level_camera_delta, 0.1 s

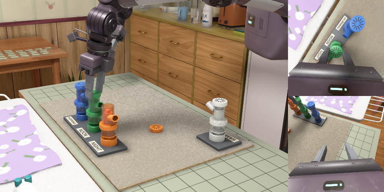R -162 347 1413, -36 71 -61, -86 0 51, 58. L -143 369 1032, -15 98 8, 48 0 88, 40. Base. Camera 1371, 0 35 94, 100 -1 0

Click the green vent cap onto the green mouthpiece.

R500500500 L501503500500499500514 B500500500
